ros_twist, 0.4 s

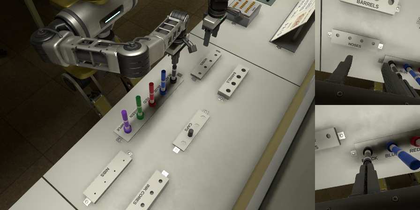R 296 140 143, 0 0 -100, 0 -100 0, 3. L 375 277 213, 0 0 -100, 0 -100 0, 60. Base. Camera 667 -479 906, -33 43 -84, 80 60 0

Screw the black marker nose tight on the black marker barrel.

right_twist: {linear: {x: 0.000, y: 0.000, z: 0.024}, angular: {x: 0.01, y: 0.00, z: 0.00}}
right_gripper: {position: 0.016}
left_twist: {linear: {x: 0.000, y: 0.000, z: 0.000}, angular: {x: 0.00, y: 0.00, z: 0.00}}
left_gripper: {position: 0.060}
cmd_vel: {linear: {x: 0.000, y: 0.000}, angular: {z: 0.000}}
